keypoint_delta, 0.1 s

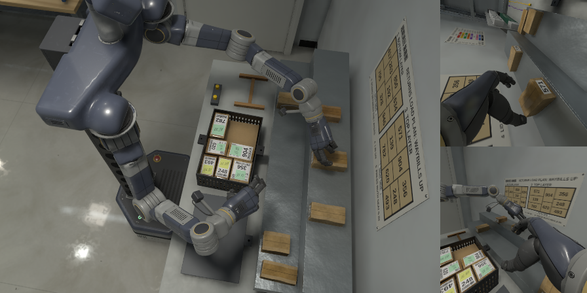R 80 1000 400, 13 71 69, 86 -42 27, 75, tips 15 2 124, 24 92 125, 7 92 125, -10 41 66, -22 39 60. L 378 1058 555, 64 76 -10, 16 0 99, 80, tips 15 1 125, 24 -94 126, 6 -95 125, -10 -41 66, -21 -39 59. Base. Camera 1312, 0 88 47, 100 0 0

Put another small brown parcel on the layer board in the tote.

R500500500497502499504498502t500500500i500501500m500500500r500500500l500500500 L504513500501500505499500496t500500500i500500500m500500500r500500500l499500500 B500500500
